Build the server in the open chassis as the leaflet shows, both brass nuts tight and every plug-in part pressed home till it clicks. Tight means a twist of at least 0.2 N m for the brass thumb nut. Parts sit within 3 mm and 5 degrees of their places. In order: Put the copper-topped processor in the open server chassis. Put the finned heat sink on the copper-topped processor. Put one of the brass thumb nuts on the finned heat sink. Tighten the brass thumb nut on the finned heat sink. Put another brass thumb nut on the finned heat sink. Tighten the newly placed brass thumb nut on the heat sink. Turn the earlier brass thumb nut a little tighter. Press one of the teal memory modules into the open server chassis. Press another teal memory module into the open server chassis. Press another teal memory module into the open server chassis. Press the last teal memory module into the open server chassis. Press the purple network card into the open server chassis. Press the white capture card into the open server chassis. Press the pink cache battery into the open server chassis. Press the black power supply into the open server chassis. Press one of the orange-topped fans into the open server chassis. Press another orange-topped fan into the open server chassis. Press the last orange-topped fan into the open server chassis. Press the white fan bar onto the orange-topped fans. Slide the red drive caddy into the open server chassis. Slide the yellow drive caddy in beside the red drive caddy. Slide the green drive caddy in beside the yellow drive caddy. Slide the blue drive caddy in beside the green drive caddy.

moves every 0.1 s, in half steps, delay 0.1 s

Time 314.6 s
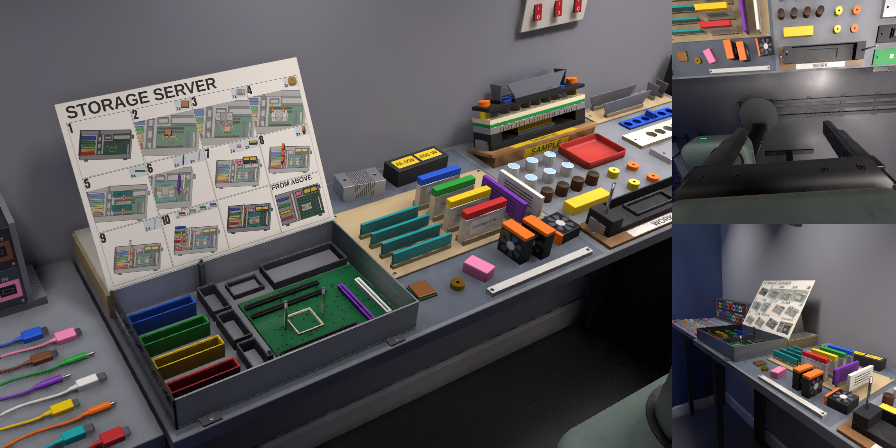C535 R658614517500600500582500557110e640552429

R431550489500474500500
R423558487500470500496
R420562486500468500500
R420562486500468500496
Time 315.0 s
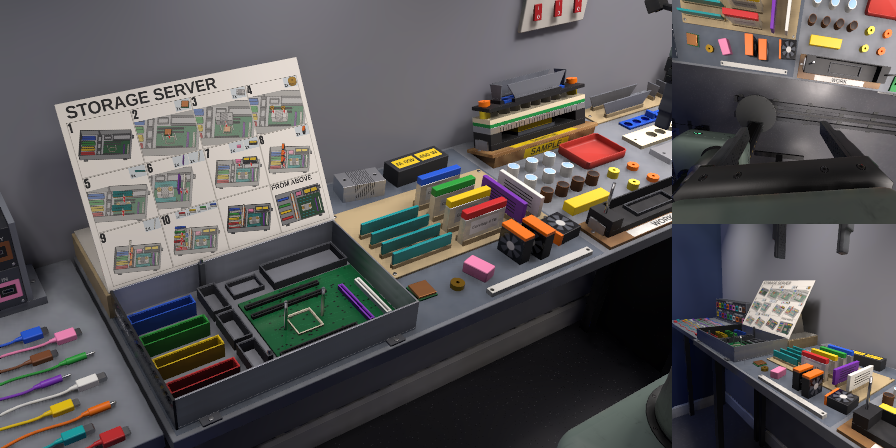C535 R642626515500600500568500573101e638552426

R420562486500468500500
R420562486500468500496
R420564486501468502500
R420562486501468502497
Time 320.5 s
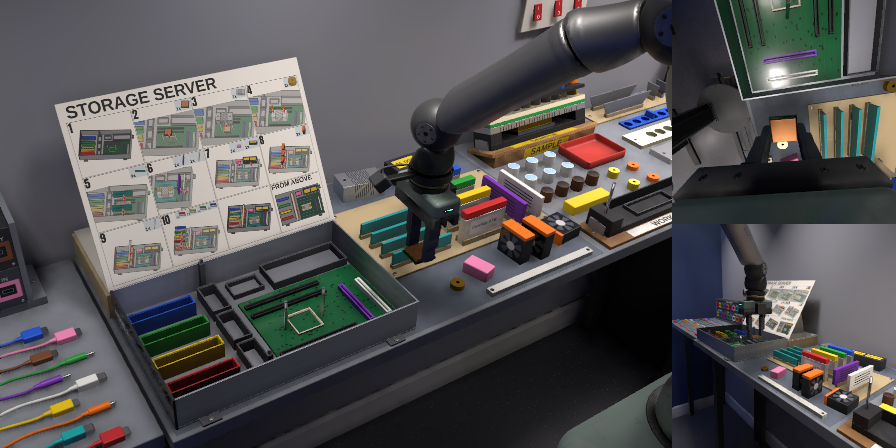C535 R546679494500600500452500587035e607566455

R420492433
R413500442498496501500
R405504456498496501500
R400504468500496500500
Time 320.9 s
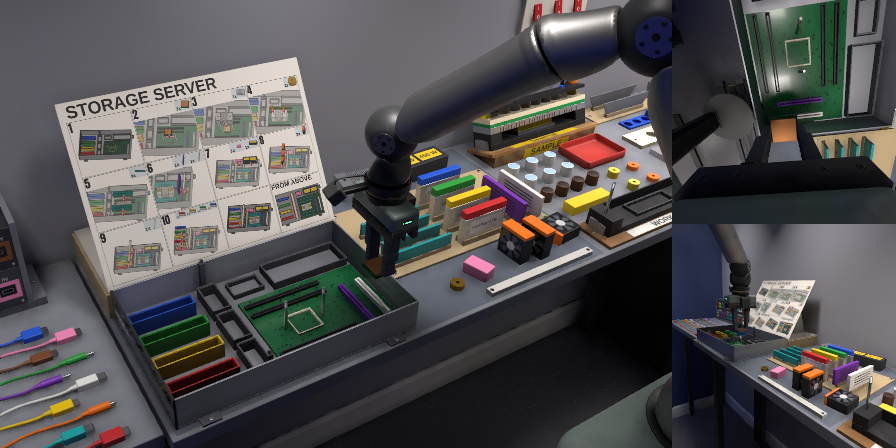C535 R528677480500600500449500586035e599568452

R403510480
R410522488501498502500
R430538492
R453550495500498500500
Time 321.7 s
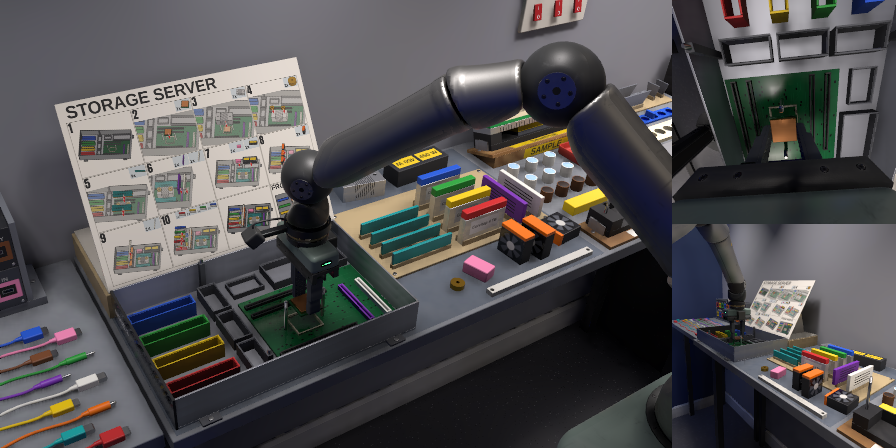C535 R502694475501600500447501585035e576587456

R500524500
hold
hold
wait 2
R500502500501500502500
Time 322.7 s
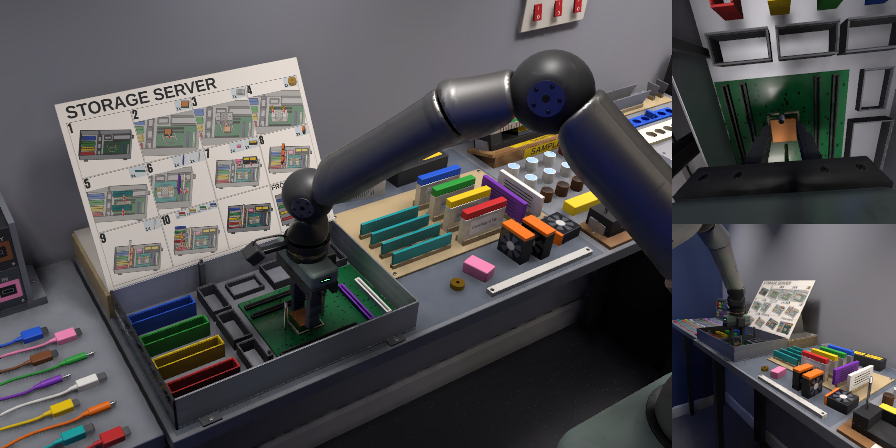C535 R502700475500600500447500585035e574590456

R500510500
hold
hold
R500500500
R500498500500500500513
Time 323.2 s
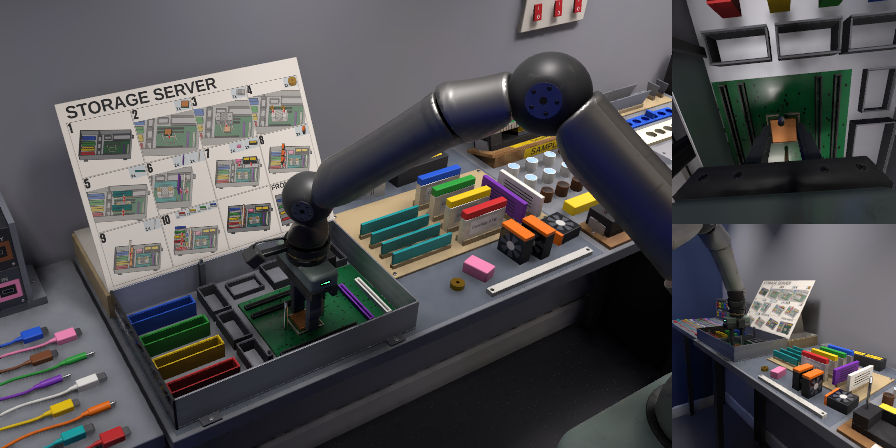C535 R502701475500600500447500585035e573590457

hold
hold
hold
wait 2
R500478500
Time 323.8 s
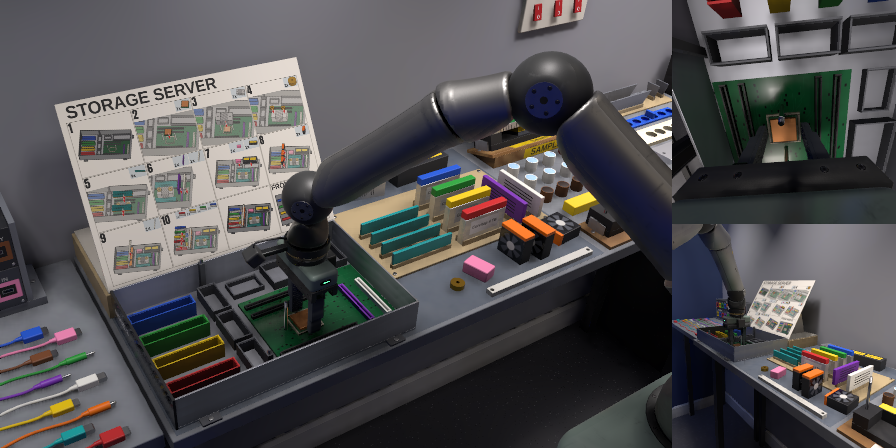C535 R502701475500600500447500585048e574590457

R501456502
R504436507501504502500
R509426516501510502500
R522426534500522504500
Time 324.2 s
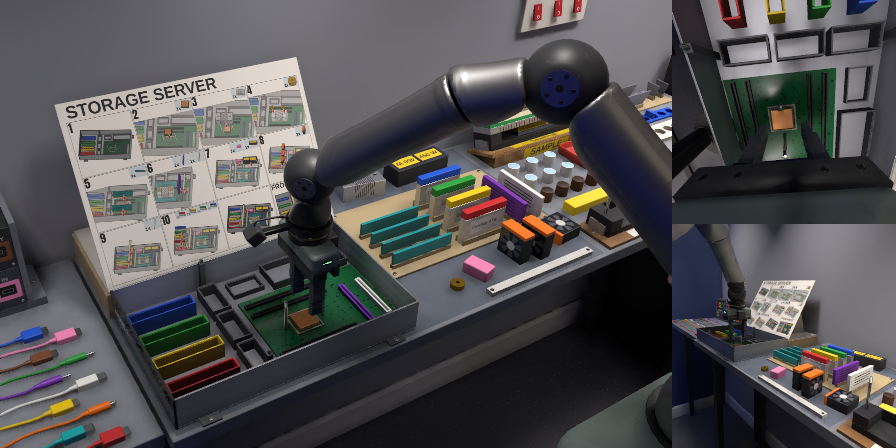C535 R502690476499600501449499586048e577586455

R530438552502532508507
R536462562502538508500
R538484566502542508506
R537496568502542508500
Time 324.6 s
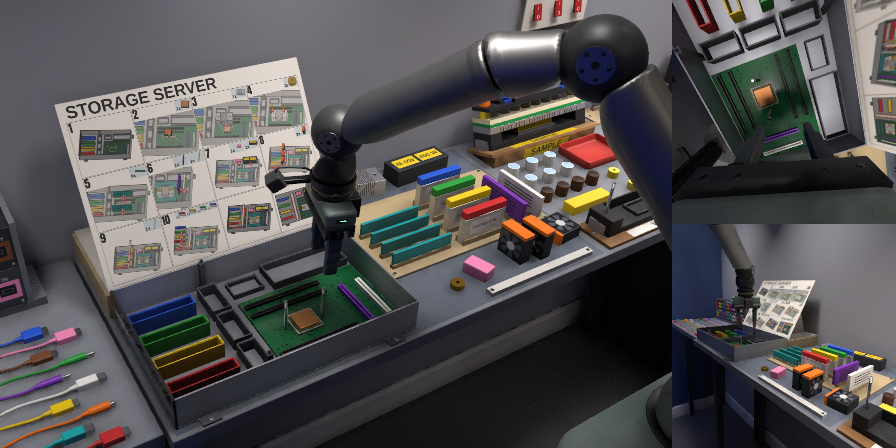C535 R509679488494600503472495596061e586578455

R539498567503542510506
R539500567503540510500
R539500567503540510506
R540500569502542508500
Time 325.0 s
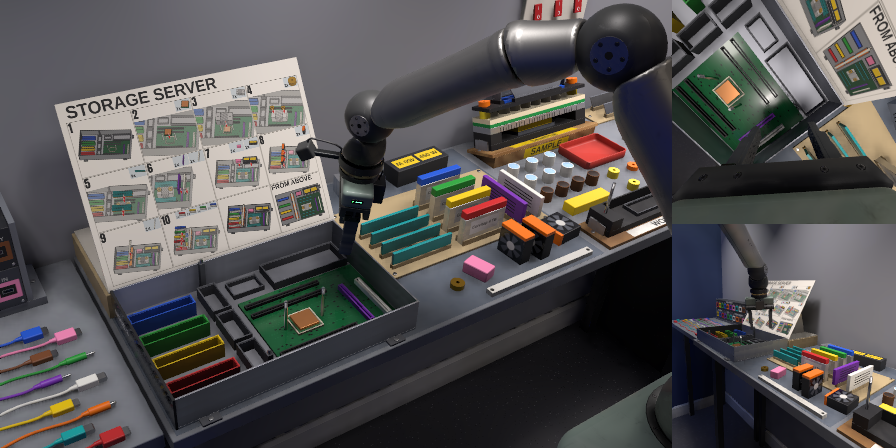C535 R518678503488599508505492600073e591575457

R539500567502542508505
R539500567503542510500
R541500566503542510506
R541500566503542510500
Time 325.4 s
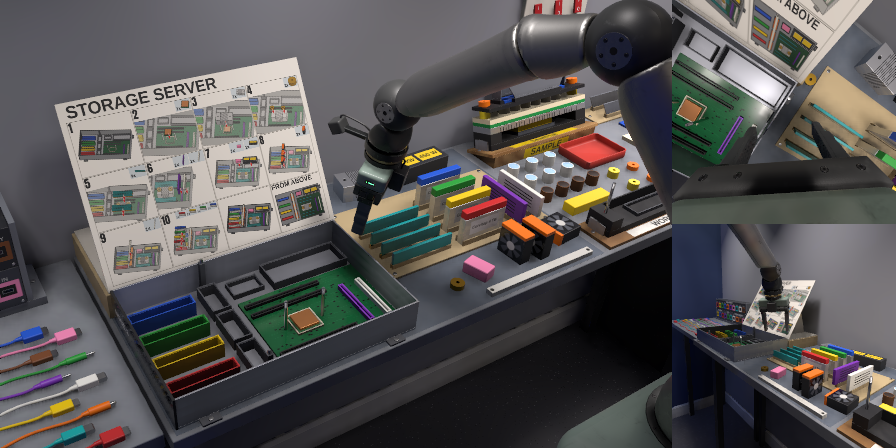C535 R527678518485598515538492592084e594574459

R539500567503540510506
R542500568502540508500
R542500568502542508506
R540500569503542510500
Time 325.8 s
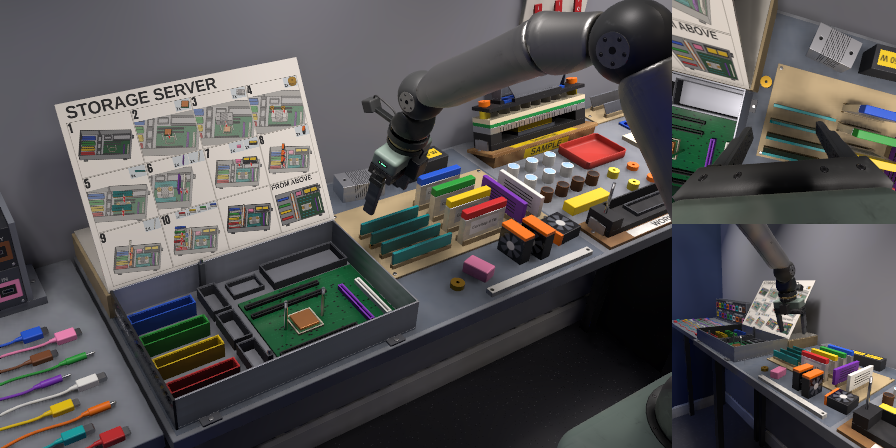C535 R536678534484596521565494575096e596575462

R538498570503542510506
R530502575503540510500
R517506585504538507506
R489512589503530505500
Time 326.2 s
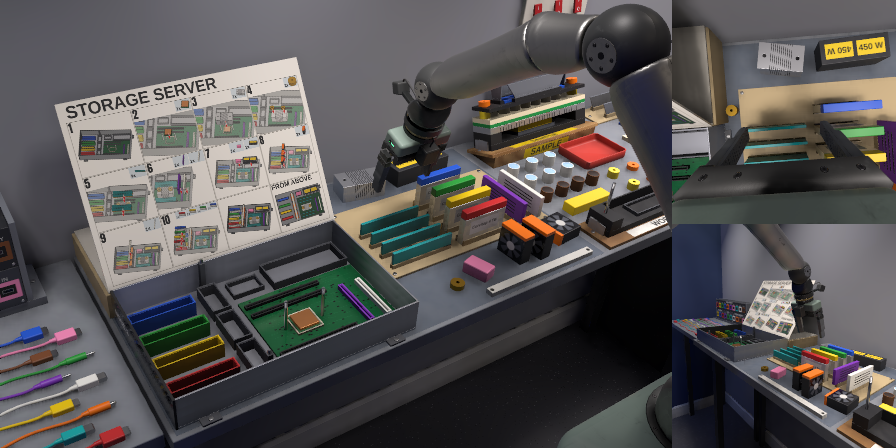C535 R544679550485595528586498551108e596578466

R461518588502520503500
R443520582501510502500
R434522573
R438526561501500502500
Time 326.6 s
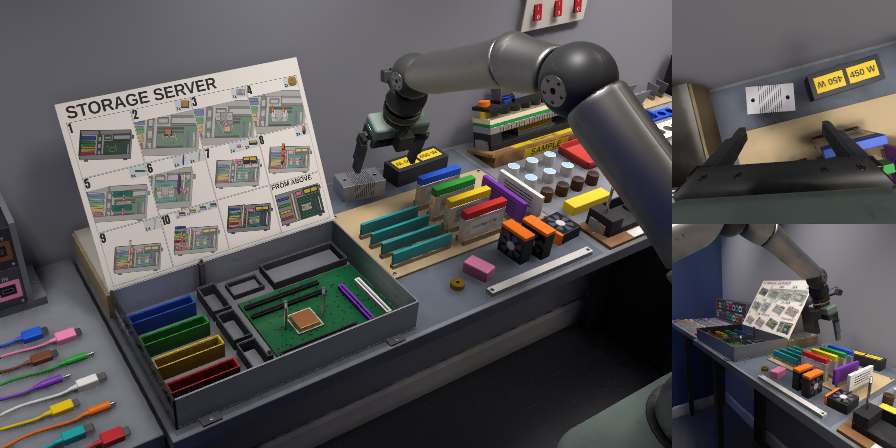C535 R534682569487594531592500539108e589594477

R449532548
R470534529
R488534511
R497520502
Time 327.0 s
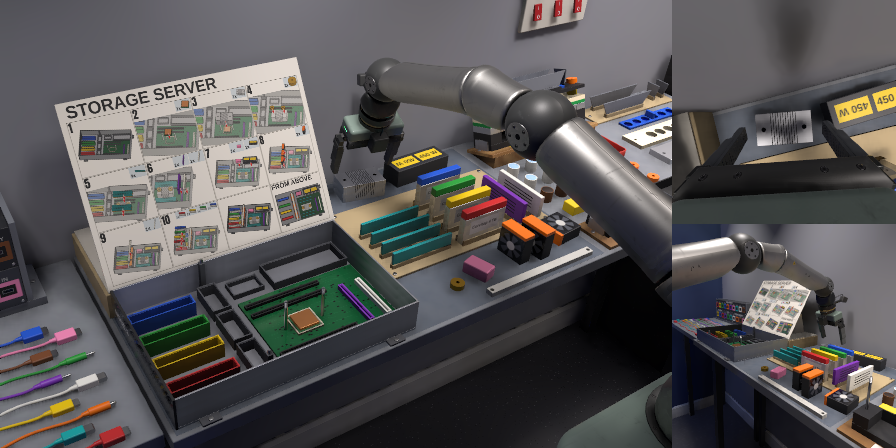C535 R526690578487594531592500539108e583616486

hold
R498500501
hold
hold
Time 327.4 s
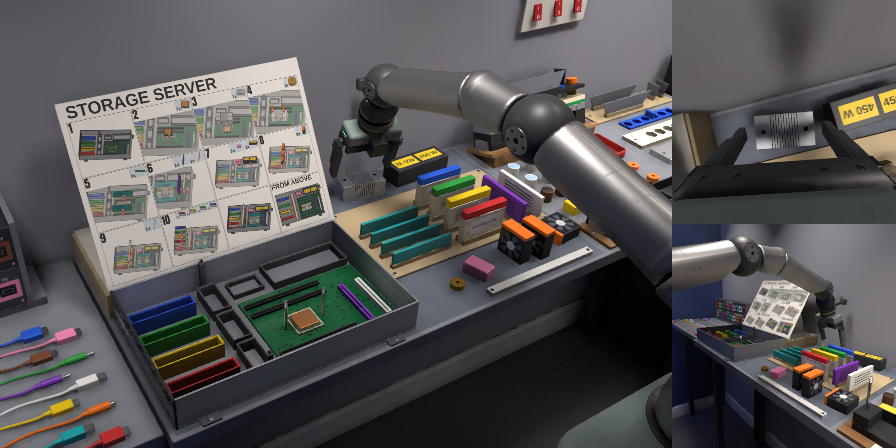C535 R525691578487594531592500539108e582617486

hold
R500512500
R500524500
R500532500
R500532500
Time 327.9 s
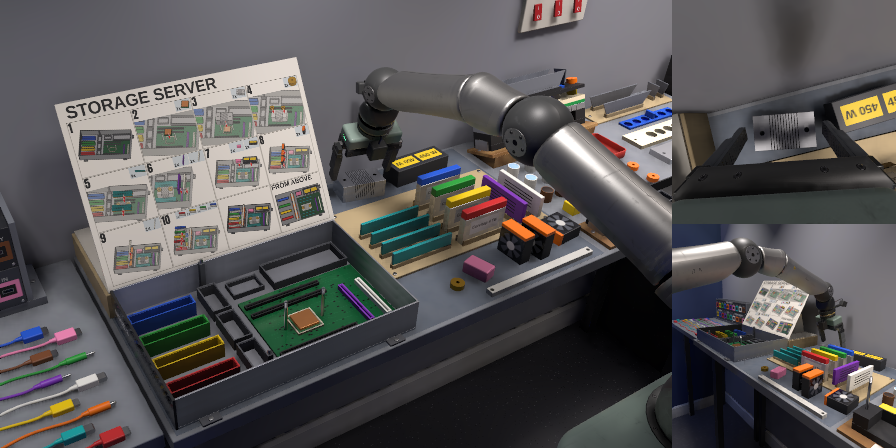C535 R525694578487594531592500539108e582619487

R500528500
R500520500
R500510500
hold
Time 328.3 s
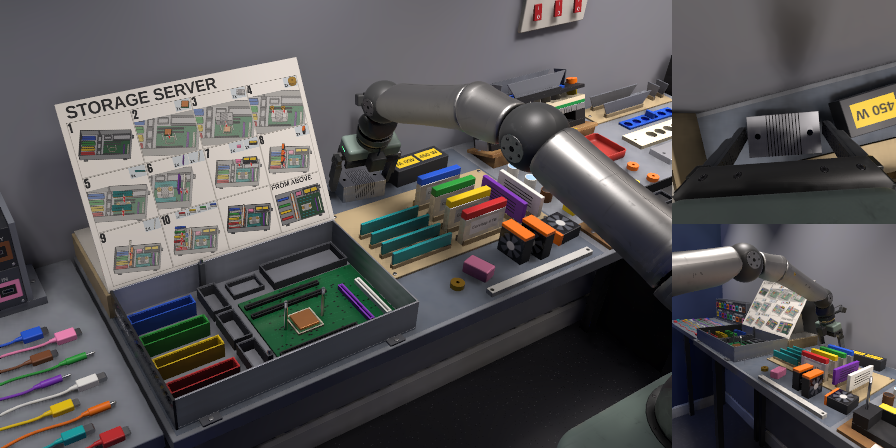C535 R525700578487594531592500539108e582621487

hold
R500500500500500500460
R500500500500500500460
R500500500500500500460
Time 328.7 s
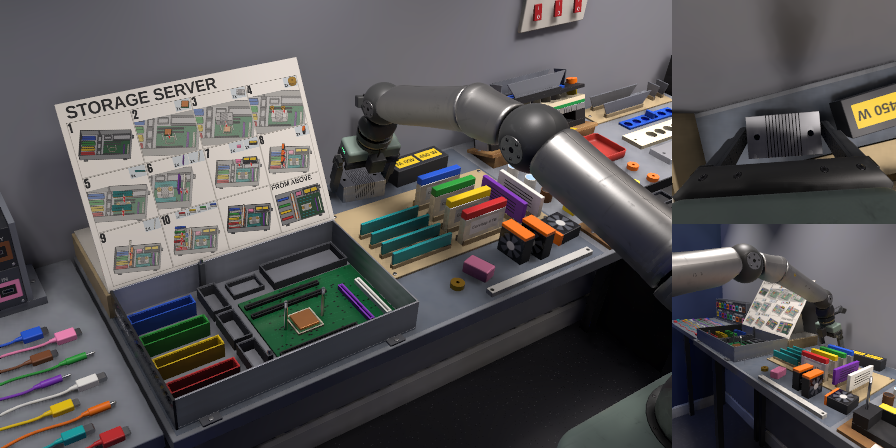C535 R525700578487594531592500539093e582622487

R500500500500500500490
R500500500500500500490
R500500500500500500490
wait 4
R501478497
R501456495
R502434483
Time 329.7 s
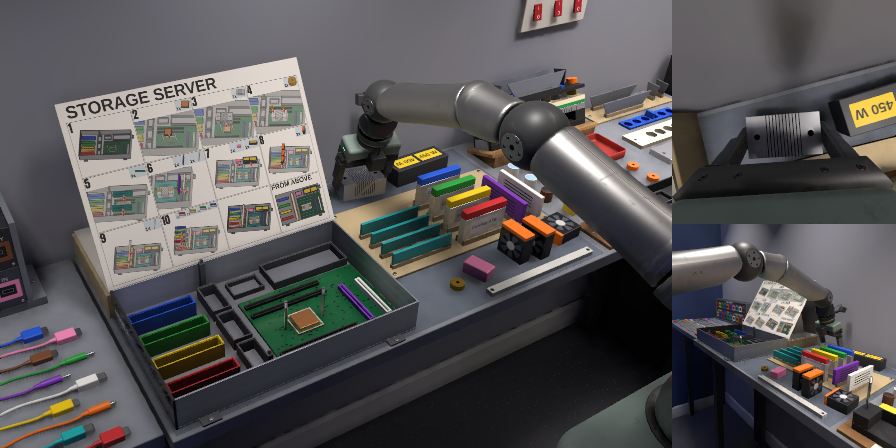C535 R525698578487594531592500539093e582621487

R504428463500498500500
R508438435500496500500
R512460410500496500500
R512478398500496500500
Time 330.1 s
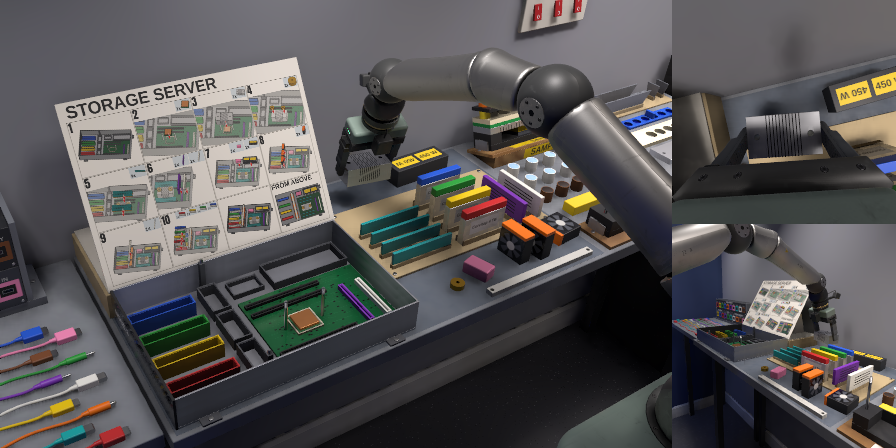C535 R527685567486594531591500541093e584604480

R513488395499496498500
R513494395499496498500
R508494394499496498500
R499492394500496500500
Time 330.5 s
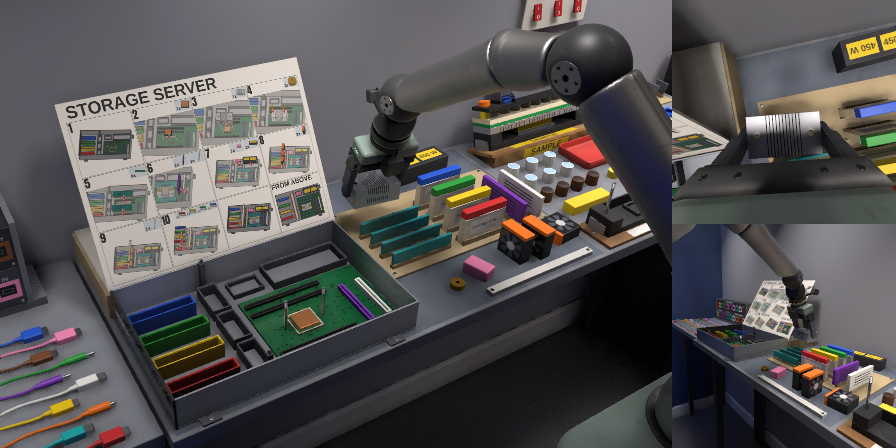C535 R529682544485594531590500544093e586584465

R490494395500494500500
R484494396499494498500
R476492398499496498500
R466492402498496501500
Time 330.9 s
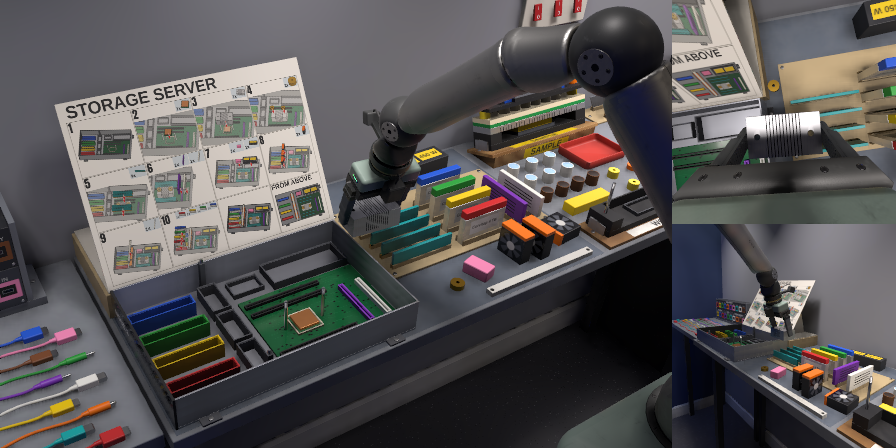C535 R527681520484594530588500547093e587574451

R456494405498496501500
R450494409500496500500
R445492409500494500500
R443492410500494500500
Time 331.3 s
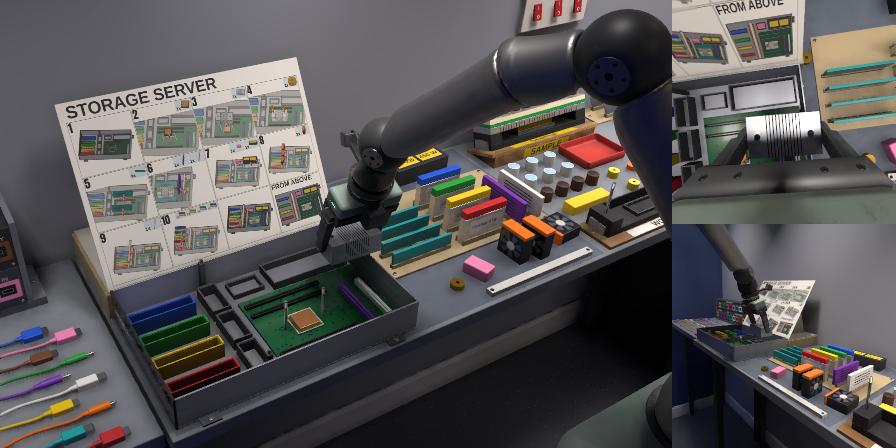C535 R516680499483594529587500550093e585571438

R444494415500496500500
R447496420500496500500
R455496434500496500500
R469508455
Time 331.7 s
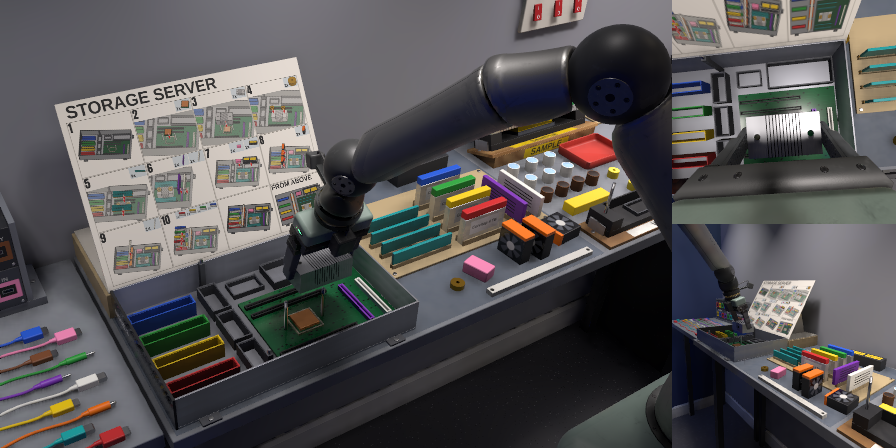C535 R504679480482594529585500553093e581571429

R483520475
R492514491
hold
hold
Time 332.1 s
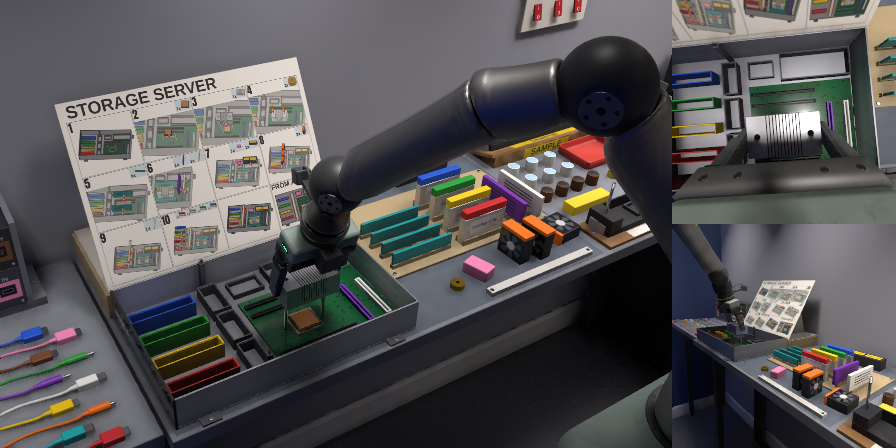C535 R501682475482594529585500553093e577574426

R501498502
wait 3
R500502500
R500506500
R500506500
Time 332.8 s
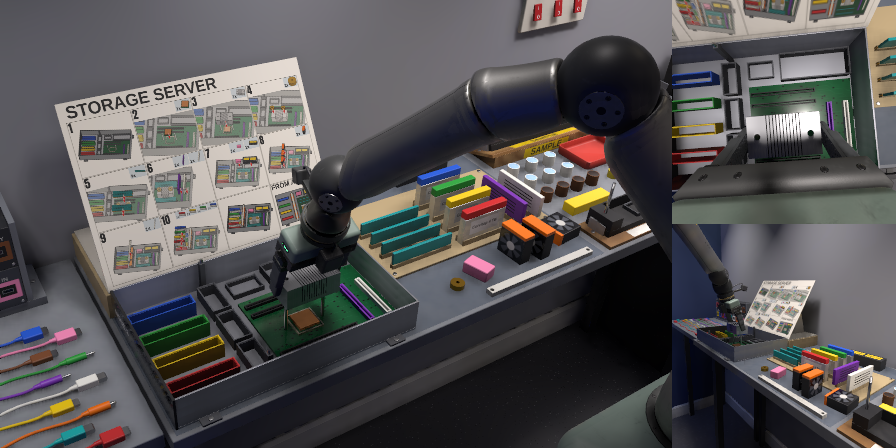C535 R501682476482594529585500553093e577574426

R500506500
R500508500
R500510500
R502510499
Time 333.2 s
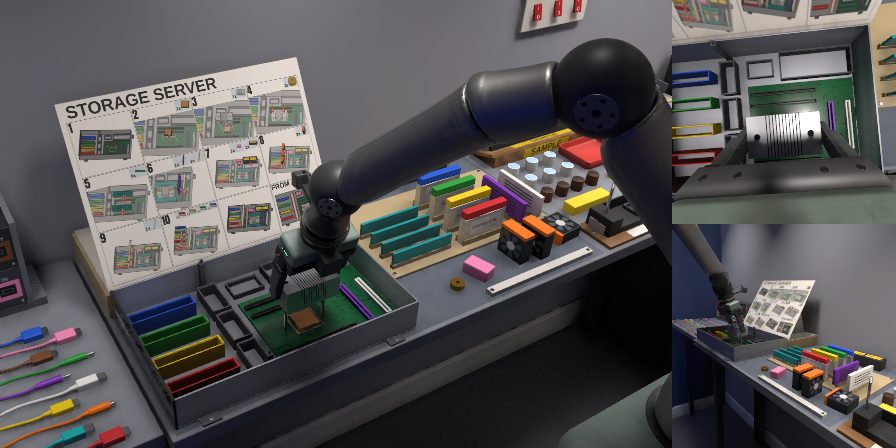C535 R501684476482594529585500553093e576574426

R502512499
R500514500
R500516500
R500514500
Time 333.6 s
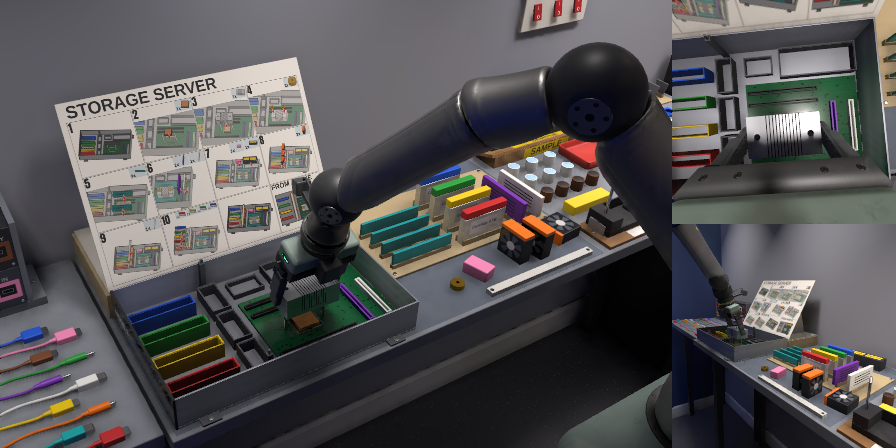C535 R501687476482594529585500553093e575576426

R500514500
R502514499
R502514499
R500514500
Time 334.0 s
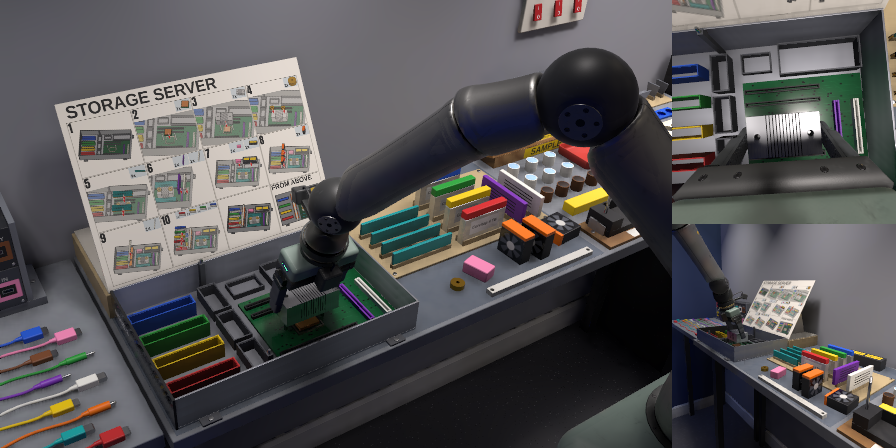C535 R501691476482594529585500553093e573577426

R500514500
R500514500
R500514500
R500512500
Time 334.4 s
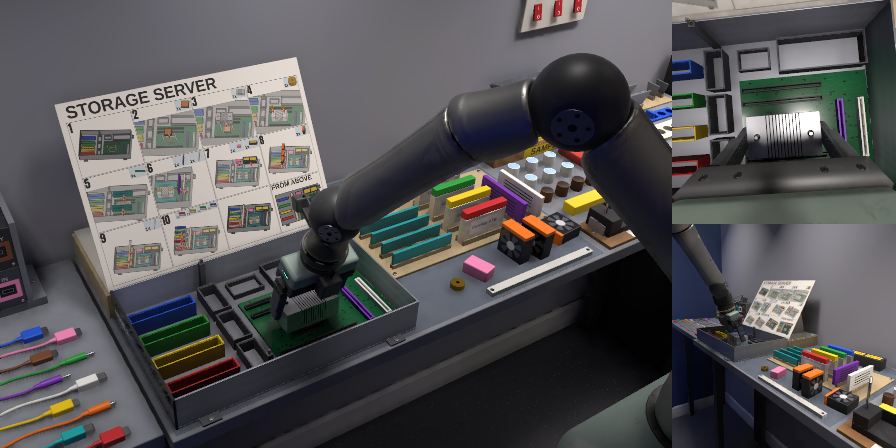C535 R501694476482594529585500553093e572579427

R500508500
hold
hold
R500500500
R500500500500500500513
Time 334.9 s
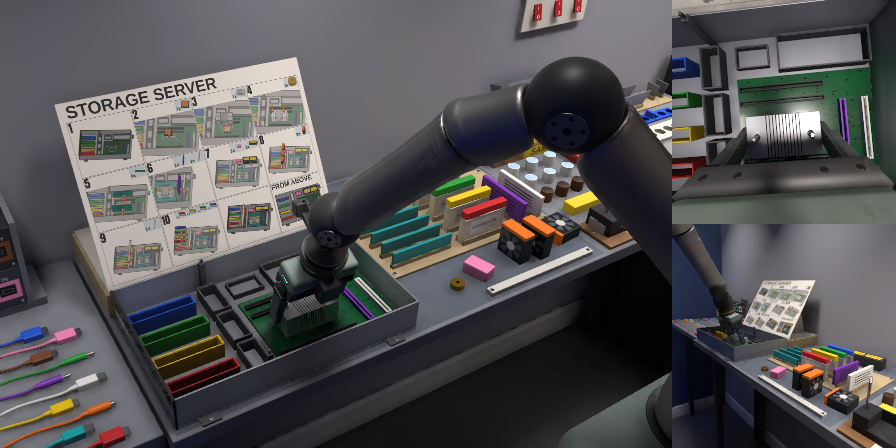C535 R501696476482594529585500553093e571580427

R500498500
hold
hold
hold
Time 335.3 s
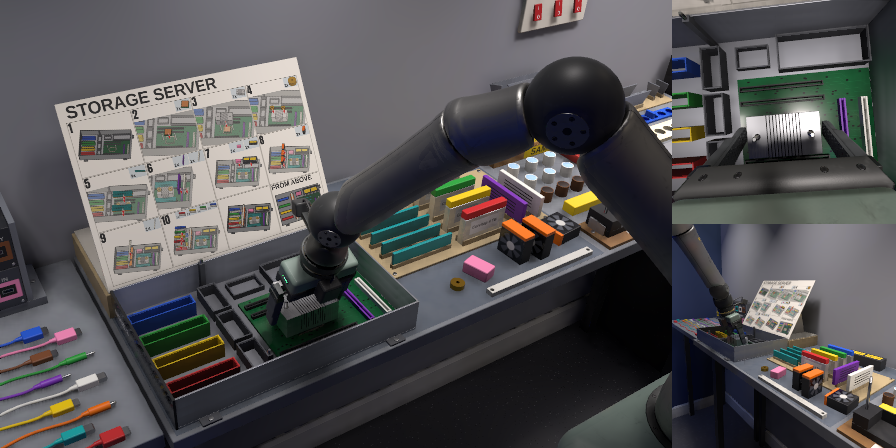C535 R501696476482594529585500553106e571580427

hold
R500480500
R503458501500498500500
R512440505499490498500
R527436510499482494497
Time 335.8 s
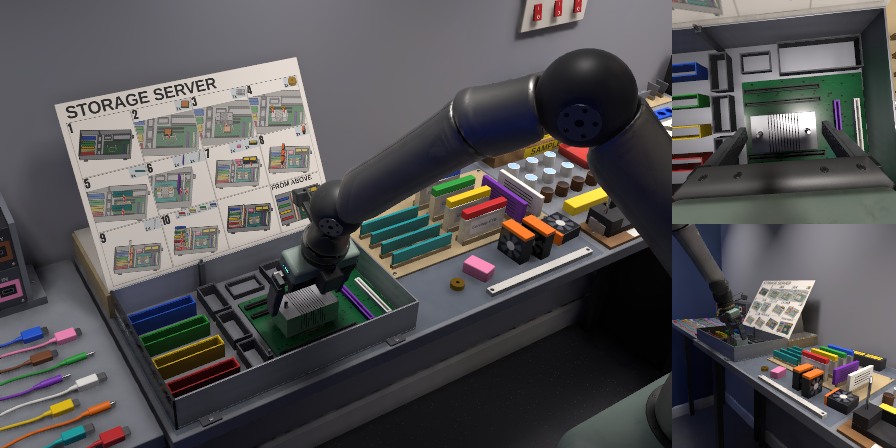C535 R502690476481594528584500555106e573577427

R548450519498468492500
R566472526498456489493
R572494532497450488500
R573508530496450486492
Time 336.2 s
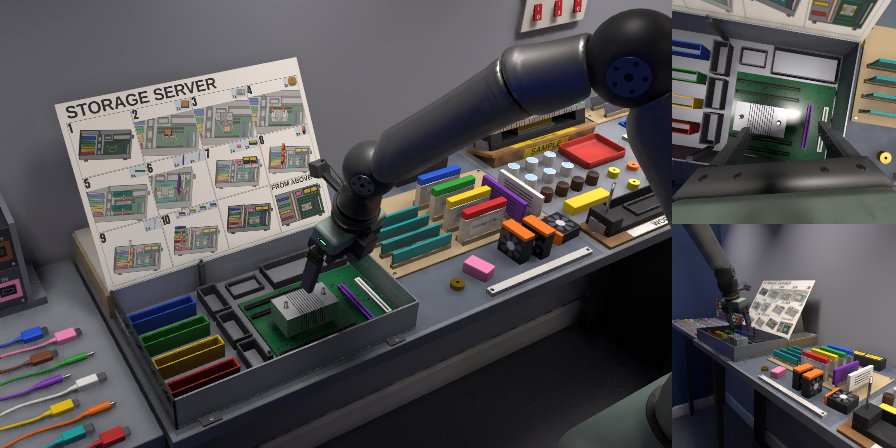C535 R513680481481596522565496576096e586569433

R574512531497450488500
R575512530496448489493
R575510530497448488500
R575512530497450488492
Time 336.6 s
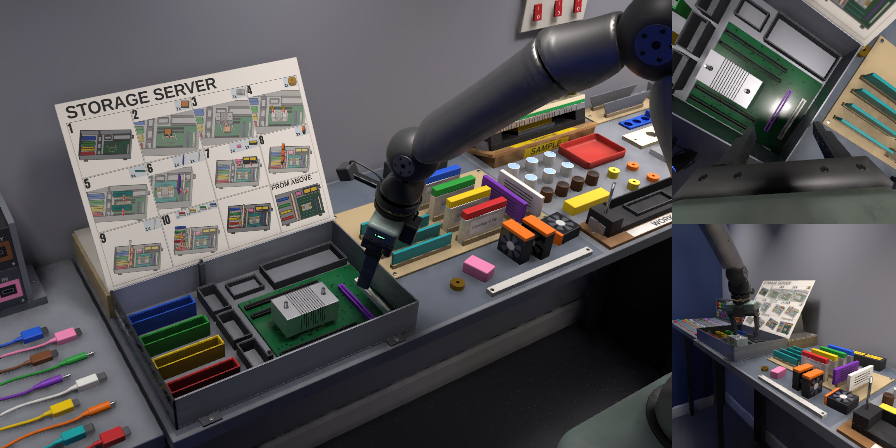C535 R530683488483598512530493595081e597566444

R575512530496450486500
R576512532496448486493
R575512530497448488500
R575512530497450488492
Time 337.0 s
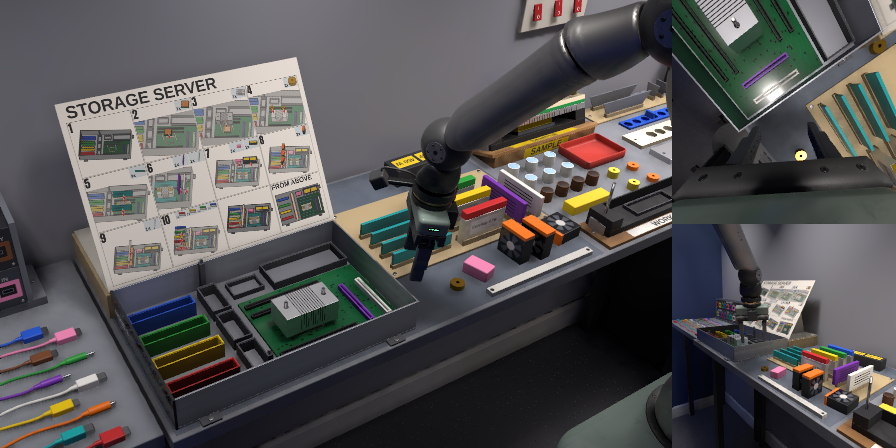C535 R547685494490599505490494599066e606565452

R574512531497450488500
R571516531497454488493
R558532524497462490500
R540546516499472494496
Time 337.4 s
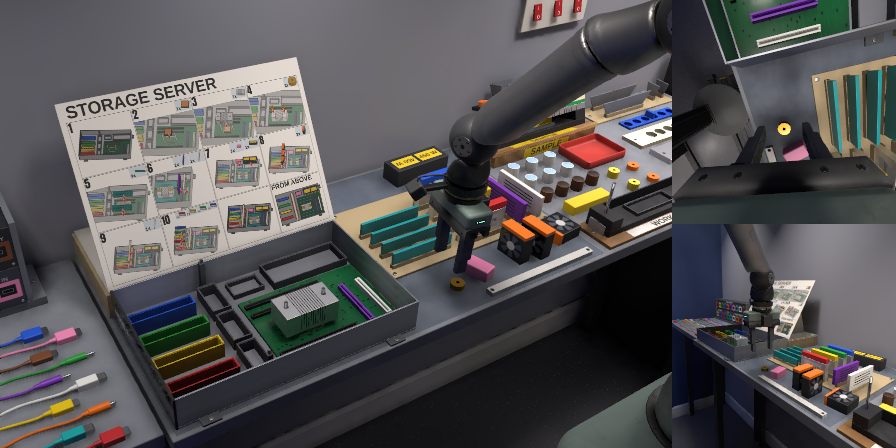C535 R563689501498600500455499589051e613566459

R521546509501486497500
R508536502
R501522502
R498506501500500500500
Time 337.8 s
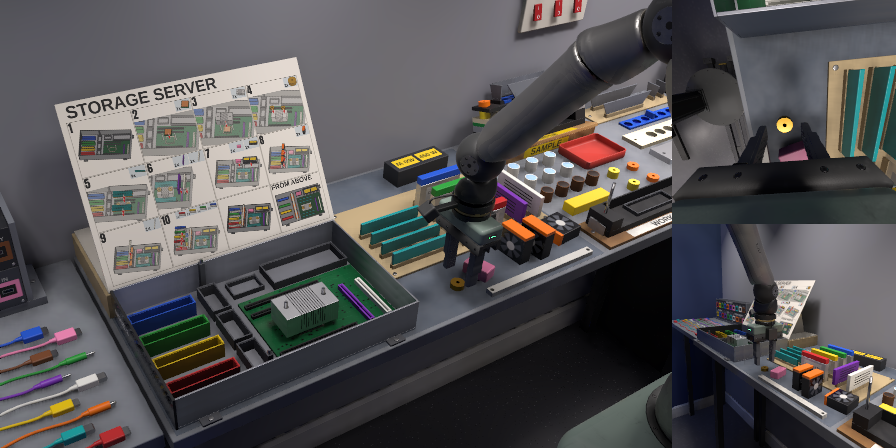C535 R567698503500600500447500585047e612570465

R500500500
hold
hold
hold
R500512500
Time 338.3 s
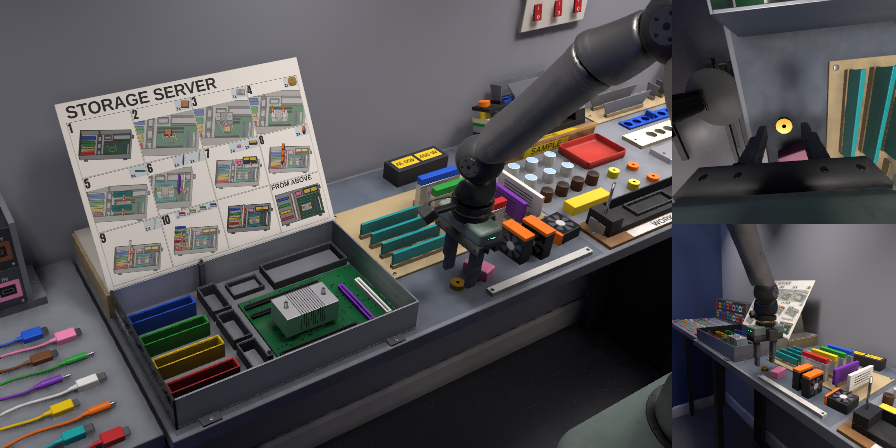C535 R567698503500600500447500585047e612570465

R500526500
R500528500
R500522500
hold
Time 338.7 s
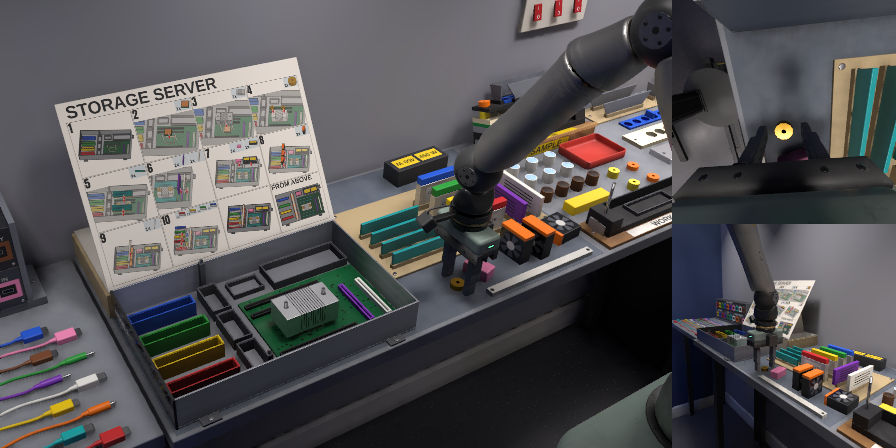C535 R567703503500600500447500585047e610572468

hold
R500500500
R500500500500500500460
R500500500500500500460
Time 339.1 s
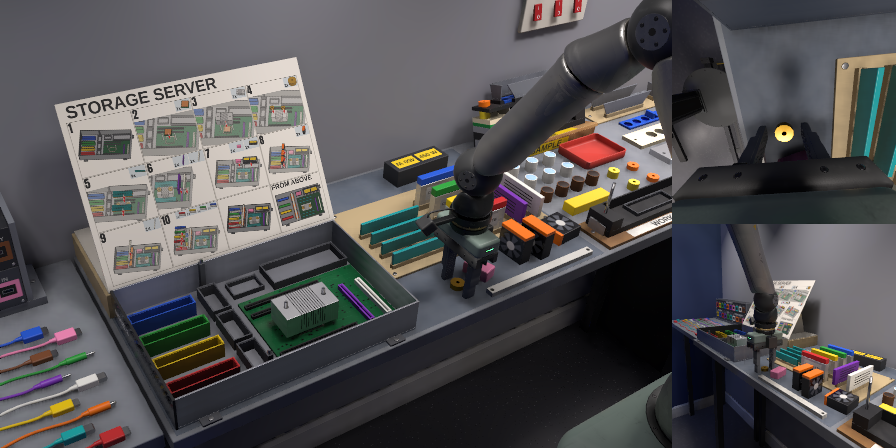C535 R567704503500600500447500585047e610573468

R500500500500500500460
R500500500500500500490
R500500500500500500490
R500500500500500500490
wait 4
R500480500500498500500
R497458499
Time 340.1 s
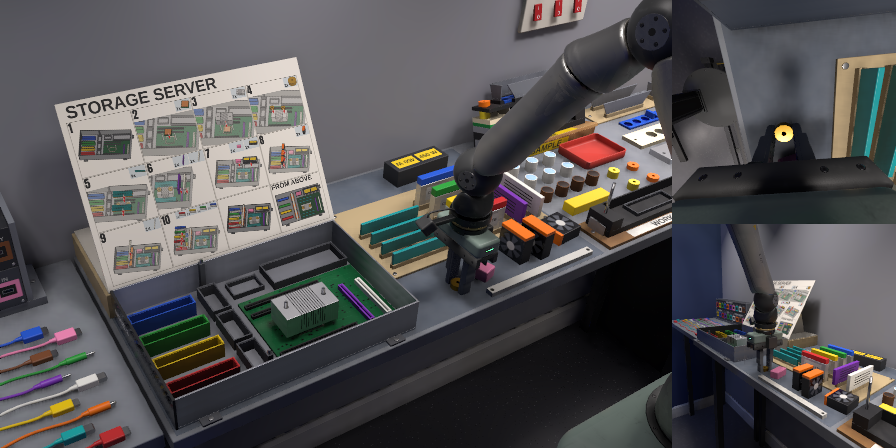C535 R567704503500600500447500585024e610573468

R488442495500490500500
R474434492500480500500
R455442482500464500500
R438458473499448498500
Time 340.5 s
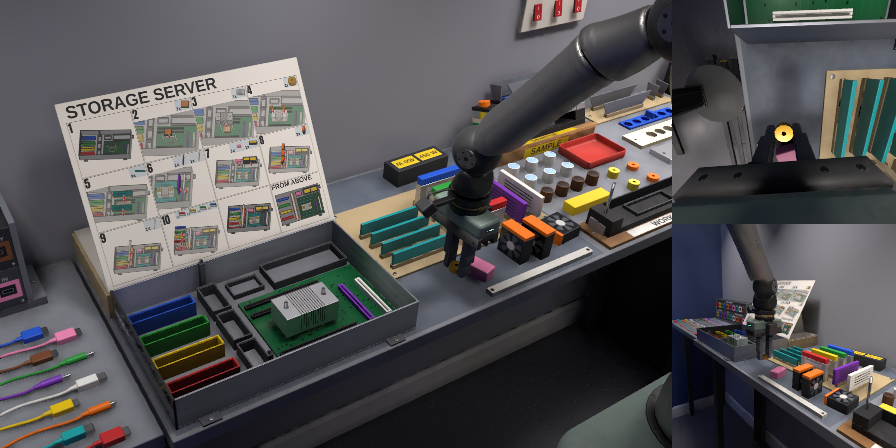C535 R564692502499600500440500580024e613568463

R428476472499442498500
R427490470500440500500
R428494472501440502500
R428494472500440500500e470516508
